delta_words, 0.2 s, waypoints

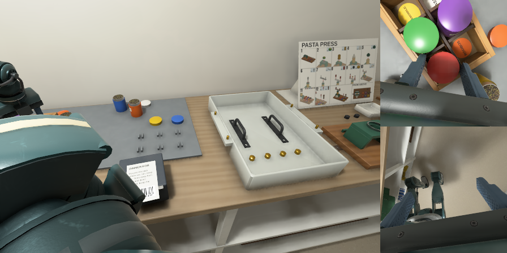R 453 53 -24, 0 100 0, 71 0 -70, 110. L -559 367 474, -28 94 19, 55 -1 83, 61. Base. Head 45 39. Camera 453, 0 63 78, 100 0 0

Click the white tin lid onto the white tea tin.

R right 0 L up 2 open 5 B500500500
